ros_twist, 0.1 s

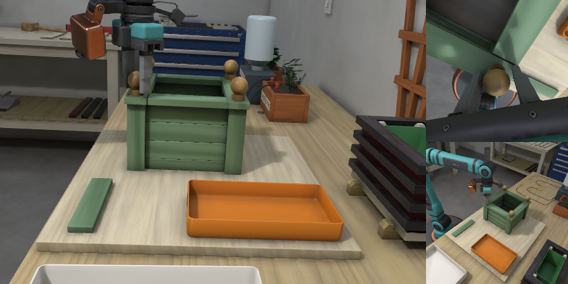R 495 104 200, 0 0 -100, 60 -80 0, 44. Camera 542 -795 396, 12 94 -33, 99 -10 6

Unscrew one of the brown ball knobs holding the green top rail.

twist: {linear: {x: 0.005, y: -0.005, z: 0.000}, angular: {x: 0.01, y: 0.01, z: -0.04}}
gripper: {position: 0.044}
